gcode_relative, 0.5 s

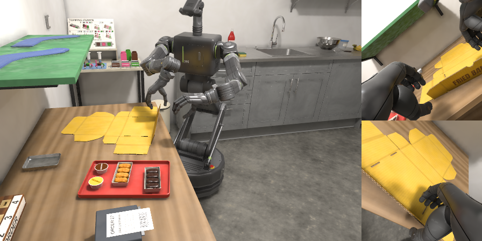R 582 23 94, -10 13 -99, 56 -81 -17, 57, tips 15 11 124, 21 83 125, 4 83 125, -12 83 122, -27 86 109. L 706 210 132, 27 -48 -84, -42 72 -55, 37, tips 15 -21 124, 21 -73 125, 4 -72 125, -12 -73 122, -28 -75 109. Base. Camera 1689 670 595, -82 -38 -42, -43 90 2

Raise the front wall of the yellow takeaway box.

T1 G91 G1 X4.5 Y-2.6 Z-12.5 A0.1 B-0.5 C0.0 S46.1
T1 M100 (thumb) -0.1 4.9 0.0
T1 M100 (index) 0.0 -5.8 0.0
T1 M100 (middle) 0.1 -4.3 -0.2
T1 M100 (ring) 0.0 -4.8 0.0
T1 M100 (little) 0.0 -7.3 0.1
T2 G91 G1 X0.4 Y-0.3 Z-0.3 A0.0 B0.0 C0.0 S36.7
